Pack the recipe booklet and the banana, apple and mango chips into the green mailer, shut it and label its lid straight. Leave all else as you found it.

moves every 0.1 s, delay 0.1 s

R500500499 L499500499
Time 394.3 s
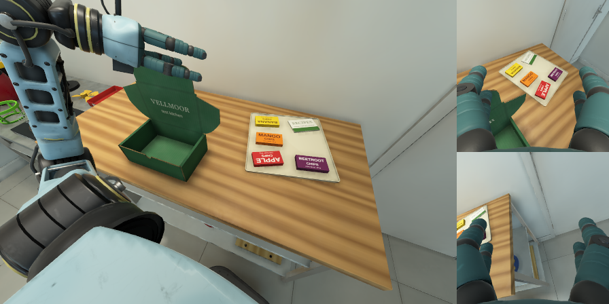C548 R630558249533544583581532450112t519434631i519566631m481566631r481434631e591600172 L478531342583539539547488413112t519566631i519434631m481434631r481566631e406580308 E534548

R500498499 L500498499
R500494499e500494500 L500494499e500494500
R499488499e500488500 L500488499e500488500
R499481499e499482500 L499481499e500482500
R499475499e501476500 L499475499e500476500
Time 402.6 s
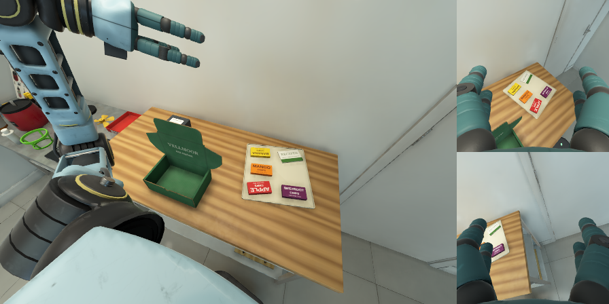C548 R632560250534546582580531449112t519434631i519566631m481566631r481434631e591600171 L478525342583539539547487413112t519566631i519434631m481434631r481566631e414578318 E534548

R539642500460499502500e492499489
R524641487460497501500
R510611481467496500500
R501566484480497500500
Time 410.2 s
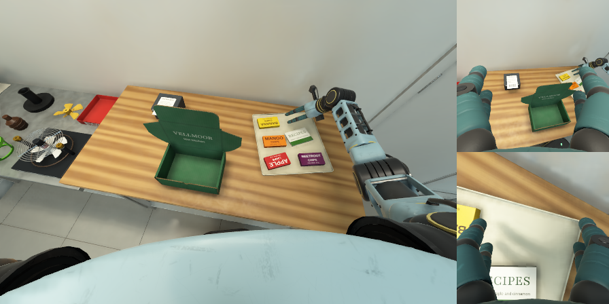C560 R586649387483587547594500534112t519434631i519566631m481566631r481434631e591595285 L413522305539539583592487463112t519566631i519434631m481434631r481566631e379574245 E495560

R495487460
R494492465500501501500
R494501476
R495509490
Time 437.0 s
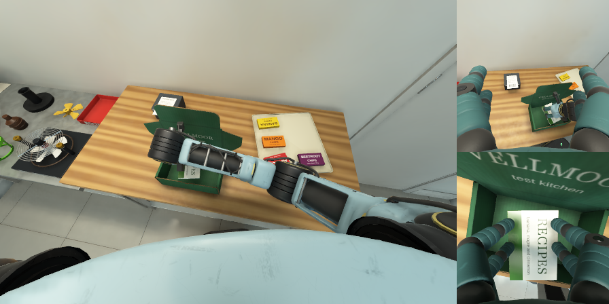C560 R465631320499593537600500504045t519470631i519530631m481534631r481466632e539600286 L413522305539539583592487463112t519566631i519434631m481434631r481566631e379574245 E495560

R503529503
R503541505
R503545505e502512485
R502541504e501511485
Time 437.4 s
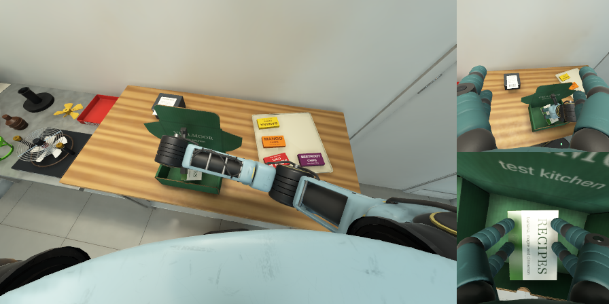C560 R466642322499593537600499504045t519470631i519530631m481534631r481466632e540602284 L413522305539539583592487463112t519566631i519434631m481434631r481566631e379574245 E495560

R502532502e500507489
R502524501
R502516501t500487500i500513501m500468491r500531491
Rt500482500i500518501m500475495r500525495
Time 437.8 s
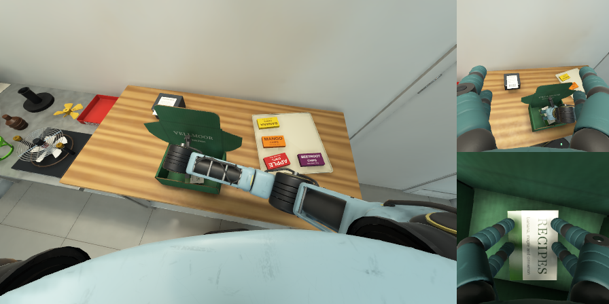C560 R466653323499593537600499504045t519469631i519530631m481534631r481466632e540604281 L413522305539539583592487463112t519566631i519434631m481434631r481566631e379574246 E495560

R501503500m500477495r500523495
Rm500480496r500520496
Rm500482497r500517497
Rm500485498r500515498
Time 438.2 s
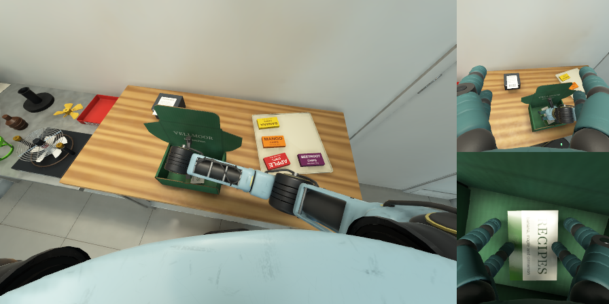C560 R466654323499593537600499504080t519452631i519547632m481534632r481466632e540605280 L413522305539539583592487463112t519566631i519434631m481434631r481566631e379574245 E495560

Ri500501499m500488498r500512498
Rm500491499r500509499
Rm500493499r500507499
Rm500496500r500504500
Rm500499500r500501500
Rm500502500r500498500
Rm500504500r500496500
Rm500508500r500492500
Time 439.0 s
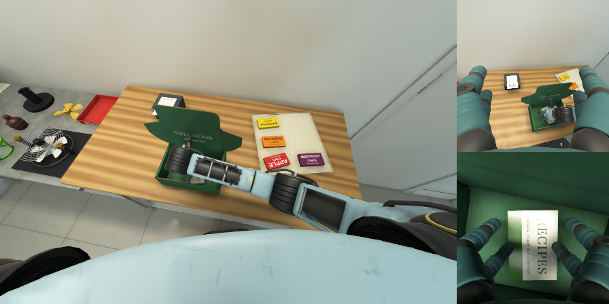C560 R466654323499593537600500504081t519452631i519548631m481535632r481465632e540605280 L413522305539539583592487463112t519566631i519434631m481434631r481566631e379574246 E495560

Rm500511500r500489500
Rm500510499r500490499
Rm500508499r500492499
hold
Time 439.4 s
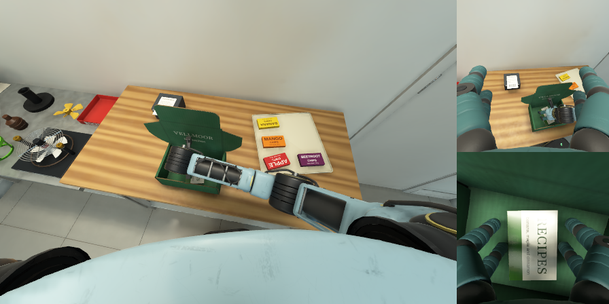C560 R466654323499593537600500504081t519452631i519548631m481544632r481456632e540605280 L413522305539539583592487463112t519566631i519434631m481434631r481566631e379574246 E495560

hold
hold
R501486497
R501471495
R501455493
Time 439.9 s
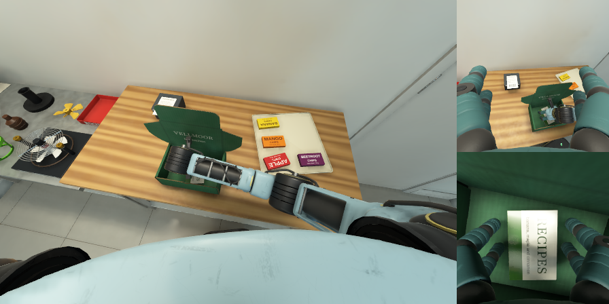C560 R466654323499593537600499504081t519452631i519548631m481548631r481452631e540605280 L413522305539539583592487463112t519566631i519434631m481434631r481566631e379574245 E495560

R505447492t500494500i500506500m500506500r500494500
R515451492501499501500t500483500i500517500m500517500r500483500e510497509
R528461492502498501500
R544477492503498501500m500511500r500489500
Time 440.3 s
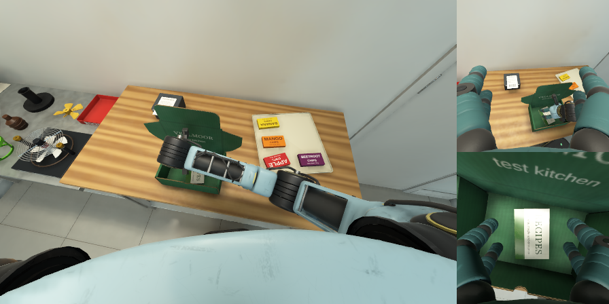C560 R468638321498593538600500504093t519445632i519554631m481554631r481446631e542604282 L413522305539539583592487463112t519566631i519434631m481434631r481566631e379574246 E495560

R557489492503497501500
R565498492503497501500e563510492
R569502492504497501500e569506488
R570503492504497500500e572500485
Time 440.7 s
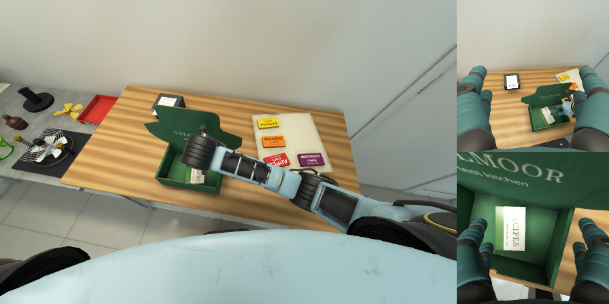C560 R484632319494591541600503508112t519435631i519565631m481565631r481435631e558607281 L413522305539539583592487463112t519566631i519434631m481434631r481566631e379574246 E495560

R570503492504497500500e574494480
R570503492503497500500e575486476
R568504494503497500500e574478474
R564504501502497499500e567471477
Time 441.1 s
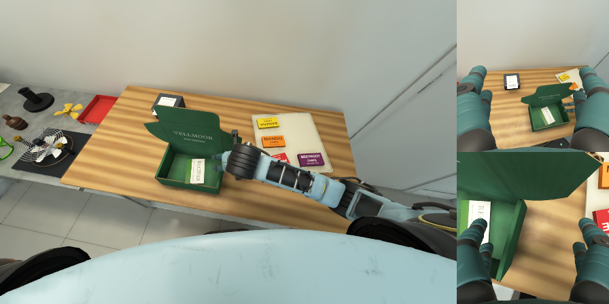C560 R507632317491589545599503512112t519435631i519565631m481565631r481435631e583606275 L413522305539539583592487463112t519566631i519434631m481434631r481566631e379574246 E495560

R559505511501497498500e556468483
R550506525499497496500e540470494
R543507537497497494500
R536507549495497493500
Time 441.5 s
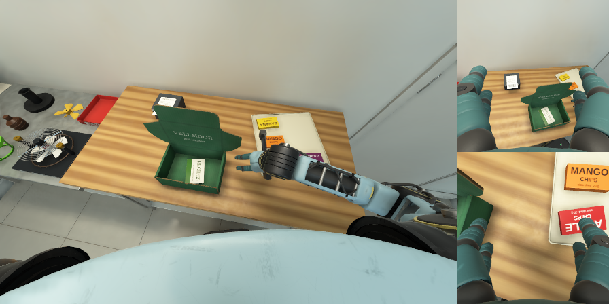C560 R527634320491588546599502516112t519435631i519565631m481565631r481435631e603596269 L413522305539539583592487463112t519566631i519434631m481434631r481566631e379574246 E495560

R532508556494497492500
R530508559493498491500
R528507560494498491500
R525506560495499493500
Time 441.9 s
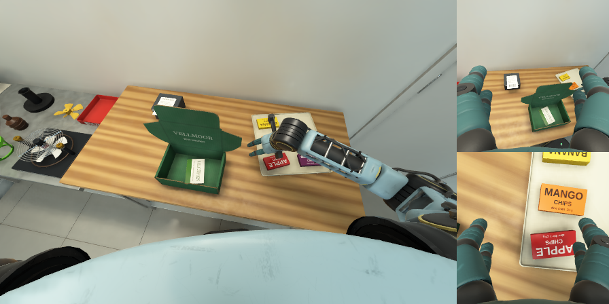C560 R539637338498592539598494520112t519435631i519565631m481565631r481435631e604592274 L413522305539539583592487463112t519566631i519434631m481434631r481566631e379574246 E495560

R522504560
R517501561503501501500e484495523
R512498560508503505500e486495519
R508497557512505509500
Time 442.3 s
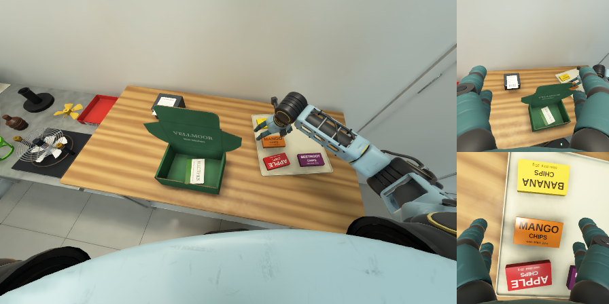C560 R546639359502594535597490521112t519435631i519565631m481565631r481435631e598591283 L413522305539539583592487463112t519566631i519434631m481434631r481566631e379574245 E495560

R504500552513505510500
R501509543511504509500
R499519533508503506500
R498524522
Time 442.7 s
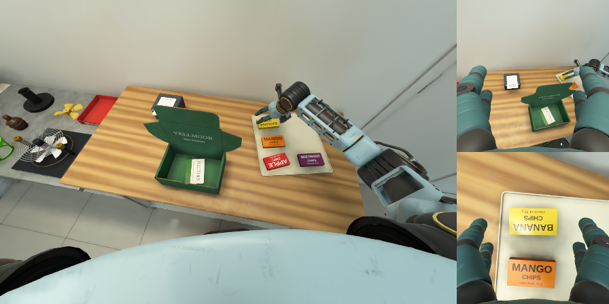C560 R548640377495589546599498515112t519435631i519565631m481565631r481435631e593591288 L413522305539539583592487463112t519566631i519434631m481434631r481566631e379574245 E495560

R498524514
R499517507
hold
hold
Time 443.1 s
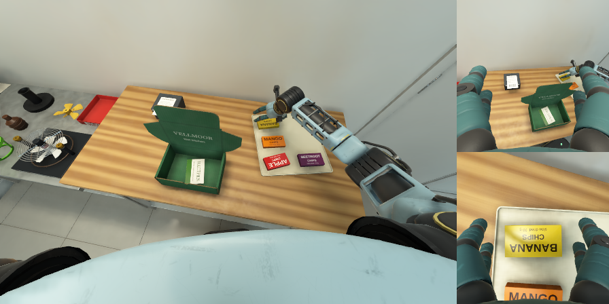C560 R548647384493587549599500513112t519435631i519565631m481565631r481435631e588592289 L413522305539539583592487463112t519566631i519434631m481434631r481566631e379574245 E495560

hold
hold
hold
hold
R500505500
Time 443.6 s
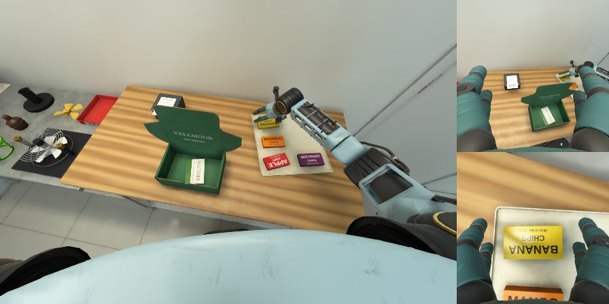C560 R548648384494587550599500513112t519435631i519565631m481565631r481435631e587593290 L413522305539539583592487463112t519566631i519434631m481434631r481566631e379574245 E495560

R501511502
R501516503500499500500
R501516503
R501511501
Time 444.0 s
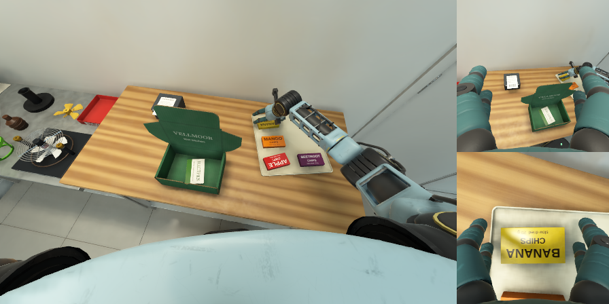C560 R548652385493587550599500514112t519435631i519565631m481565631r481435631e586593290 L413522305539539583592487463112t519566631i519434631m481434631r481566631e379574245 E495560

R501506500
hold
R501500499t500506500i500494500m500494500r500506500
Rt500511500m500490500r500511500
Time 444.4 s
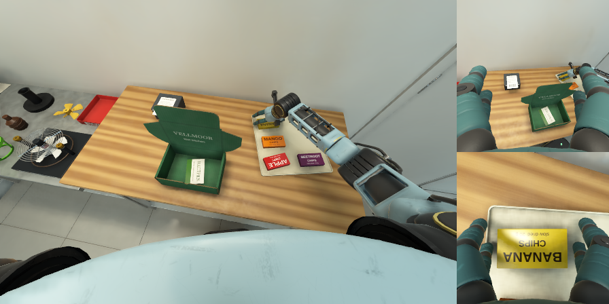C560 R548654386493587550599500514112t519435631i519565631m481565631r481435631e584594290 L413522305539539583592487463112t519566631i519434631m481434631r481566631e379574245 E495560

Rr500510500
Rt500504500i500495500m500496500r500504500
Rt500499500i500498501m500499500
Rt500502501i500493502m500494502r500506502
Rt500509501i500486502m500486502r500515502
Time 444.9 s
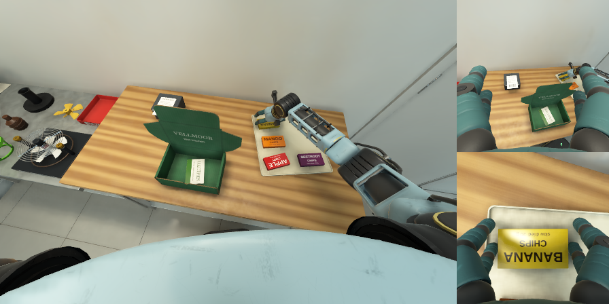C560 R548654386493587549599500514098t519444631i519558631m481557631r481442631e584594290 L413522305539539583592487463112t519566631i519434631m481434631r481566631e379574245 E495560

Rt500514501i500478502m500477502r500523502
Rt500512501
Rt500493498i500508498m500499499r500501499
Rt500489498
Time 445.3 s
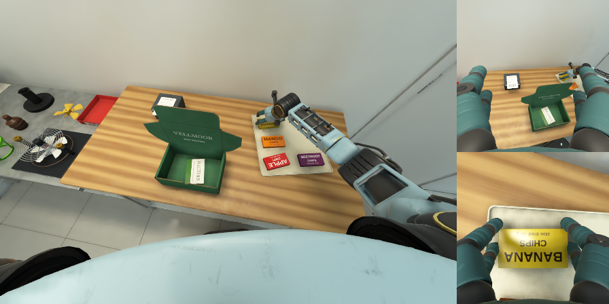C560 R548654386493587550599500514068t519456633i519540634m481555632r481445632e584594290 L413522305539539583592487463112t519566631i519434631m481434631r481566631e379574245 E495560

hold
hold
Rt500499500m500497500
Rr500503501
